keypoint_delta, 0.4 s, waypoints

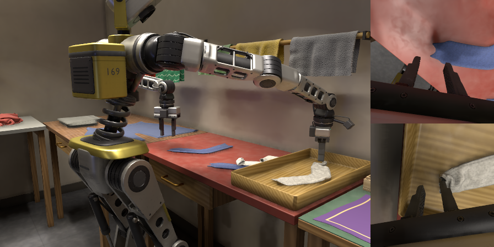R 502 331 1070, 4 100 7, -44 8 -90, 29. L -85 288 1323, 0 100 0, 94 0 -35, 45. Base. Camera 1130, 0 18 98, 100 2 0

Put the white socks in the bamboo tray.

R495468491509496508505501511 L500500499 B500500500
